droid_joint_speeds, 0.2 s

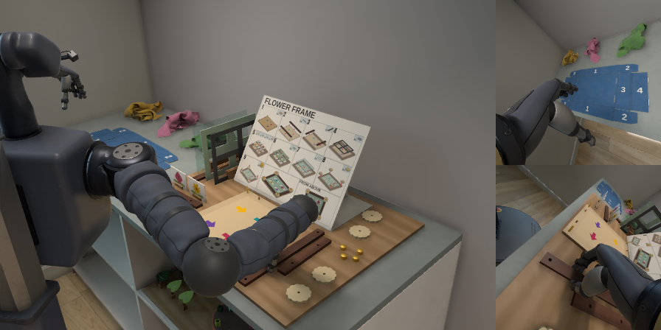R joints 98 140 -111 117 115 -72 -83, 163 -484 26, 0 0 -100, 60 80 1, 21, tips 15 27 124, 24 63 126, 6 63 125, -10 40 64, -21 39 57. L joints 90 43 -59 97 65 -97 45, 596 217 300, 0 0 -100, -100 0 0, 96, tips 15 12 123, 21 -106 124, 4 -106 125, -13 -107 122, -28 -104 102. Torso joints 622. Base. Camera -721 -634 748, 88 18 -44, 18 -98 -5

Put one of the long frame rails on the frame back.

[-0.04, 0.02, 0.11, 0.05, 0.04, -0.05, 0.05, 0.94, 0.000, 0.000, 0.000, 0.000, 0.000, 0.000, -0.002, -0.007, -0.003, 0.000, 0.000, -0.011, 0.005, 0.000, -0.008, -0.01, 0.02, 0.01, 0.00, 0.01, 0.01, -0.01, 0.00, 0.000, 0.000, 0.000, 0.000, 0.000, 0.000, 0.000, 0.000, 0.000, 0.000, 0.000, 0.000, 0.000, 0.000, 0.000, 0.000, 0.000, 0.000, 0.00]
